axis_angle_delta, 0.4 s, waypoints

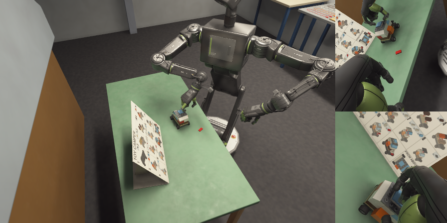R 393 -55 879, 1 -1 -100, 93 -37 1, 30, tips 16 16 109, 16 78 110, 6 44 74, -10 41 66, -21 39 60. L 370 303 941, -1 -1 -100, -12 99 -1, 25, tips 16 -19 124, 15 -74 125, 6 -44 74, -10 -40 66, -22 -39 59. Base. Camera 1228 383 1773, -58 -42 -69, -55 84 -5

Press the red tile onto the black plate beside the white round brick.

right position: 0.6 8.2 -7.5; rotation: 0.03 -0.01 1.00 8.9; gripper: 2.7; thumb: 0.0 0.3 -0.2; index: 0.0 -0.2 -0.3; middle: 0.0 0.0 0.0; ring: 0.0 -0.1 0.0; little: 0.0 0.1 0.0
left position: -0.1 -0.1 0.0; rotation: 0.93 -0.37 0.01 0.5; gripper: 2.5; thumb: 0.0 0.0 0.0; index: 0.0 0.1 0.0; middle: 0.0 0.0 0.0; ring: 0.0 0.0 0.0; little: 0.0 0.0 0.0
base: 0.0 0.0 0.0
